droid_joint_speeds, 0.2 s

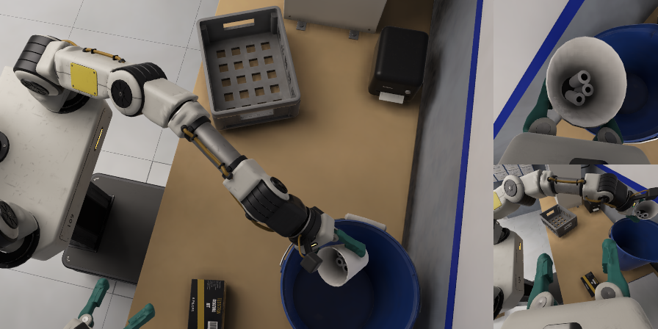R joints 49 6 11 98 -120 -101 -121, 412 -242 522, 28 87 -41, 96 -23 16, 72. L joints -6 65 47 39 110 -34 -24, 742 -80 380, 81 -24 -53, -58 -39 -71, 51. Torso joints 810. Camera 631 -226 1273, -11 29 -95, 97 22 -4

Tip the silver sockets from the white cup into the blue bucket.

[0.00, 0.00, 0.00, 0.00, 0.00, 0.00, 0.00, 0.00, 0.00, -0.11, -0.34, 0.30, -0.42, 0.51, 0.24, 0.32, -0.001]
